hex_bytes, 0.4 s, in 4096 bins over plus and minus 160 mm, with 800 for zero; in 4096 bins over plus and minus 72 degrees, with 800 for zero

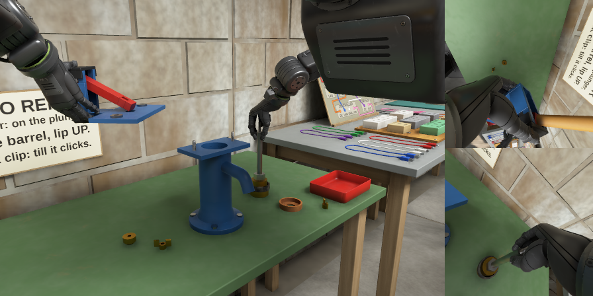R 103 232 946, 1 100 -1, -66 1 75, 8, tips 13 30 104, 20 50 105, 5 51 104, -9 34 48, -18 33 44. L -280 65 665, 15 7 99, -9 -99 8, 81, tips 13 10 103, 19 -95 102, 4 -94 105, -9 -96 100, -24 -82 89. Base. Camera 414, -1 27 96, 100 2 0

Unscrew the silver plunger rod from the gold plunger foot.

7ED80F7FB8067F6441FFF8008008008008008008008008008008008007FC80D7F68037FF8018008008000B2800800800800800800800800800800800800800800800800800800
